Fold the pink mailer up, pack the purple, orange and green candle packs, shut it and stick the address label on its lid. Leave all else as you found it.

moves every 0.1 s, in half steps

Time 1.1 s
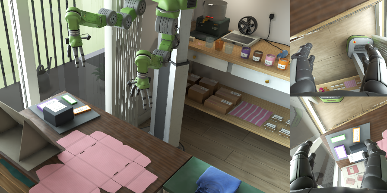C531 R414706683500600500549500413126t518426647i518574647m482574647r482426647e451663748 L507747650500600500451500587126t518574647i518426647m482426647r482574647e535712717

R501498504 L501498502
R501492504 L501492502
R501478504e498480499 L501478502e499482498
R503464505e498466499 L501464504e499468498
R503456505e498460499 L501456504e499460498
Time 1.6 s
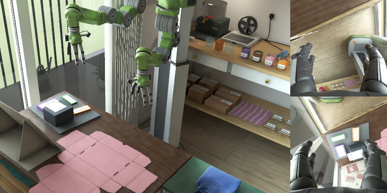C531 R413701683500600500549500413126t518426647i518574647m482574647r482426647e451659748 L507742649500600500451500587126t518574647i518426647m482426647r482574647e535708716

R503464505e499464498 L501462504e499464498
R503478505e498476499 L501476502e499476498
hold
hold
hold
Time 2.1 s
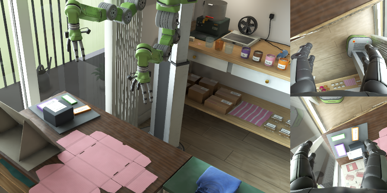C531 R414697683500600500549500413126t518426647i518574647m482574647r482426647e451654748 L507738649500600500451500587126t518574647i518426647m482426647r482574647e535703716

R501496504
hold
B501502501
B504507504
B508515509
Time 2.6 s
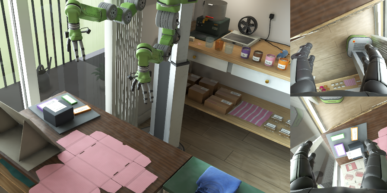C531 R414697681500600500550500413126t518426647i518574647m482574647r482426647e452654746 L508737648500600500450500587126t518574647i518426647m482426647r482574647e535703715

B512523513
B515530517
B518537521
B521543525
B524549528
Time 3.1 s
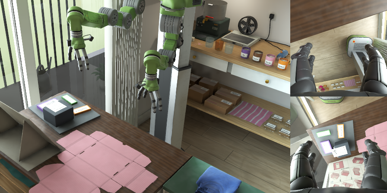C531 R423697651500600500556500417126t518426647i518574647m482574647r482426647e455654722 L520738625500600500444500583126t518574647i518426647m482426647r482574647e541703697

B525553531
B527556533
B528559534
B529561535
B529561535
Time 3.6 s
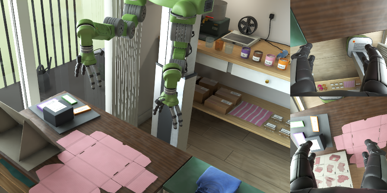C531 R444697605500600501566500425126t518426647i518574647m482574647r482426647e467654681 L543738591500600500434500575126t518574647i518426647m482426647r482574647e554703666

B529560535
B529559534
B528557533
B526553531
B523549528
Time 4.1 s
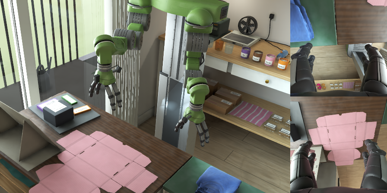C531 R469697562500600501575501433126t518426647i518574647m482574647r482426647e483654640 L569738561500600500425500567126t518574647i518426647m482426647r482574647e572702636

B521544525
B519538521
B516530518
B512523514
B508516510
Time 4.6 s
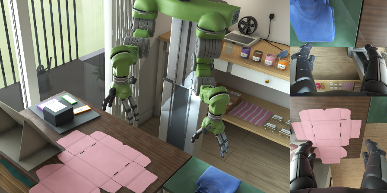C531 R486697540500600501579501439126t518426647i518574647m482574647r482426647e495654616 L585738545500600500421500561126t518574647i518426647m482426647r482574647e584702619

B504509505
hold
hold
hold
hold
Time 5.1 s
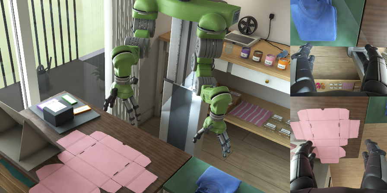C531 R487697539500600500579500439126t518426647i518574647m482574647r482426647e497654613 L586737545500600500421500561126t518574647i518426647m482426647r482574647e586702617

hold
hold
hold
hold
hold
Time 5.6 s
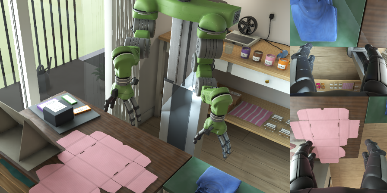C531 R487697539500600500579500439126t518426647i518574647m482574647r482426647e497654613 L587738544500600500421500561126t518574647i518426647m482426647r482574647e586703616

hold
Lt500505497i500495497m500495497r500505497
Lt500515491i500485492m500485492r500515492
Lt500522485i500476486m500476486r500524486
Lt500522483i500476484m500476484r500524484
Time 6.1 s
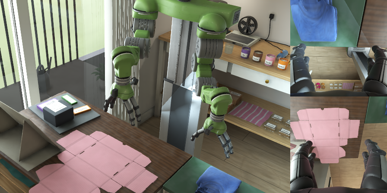C531 R487697539500600501579500439126t518426647i518574647m482574647r482426647e497654613 L587738544500600500421500561126t518591636i518409637m482409637r482591637e586703616

hold
hold
hold
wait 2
Rt500494497i500506497m500506497r500494497
R501498504t500485491i500516492m500516492r500484492
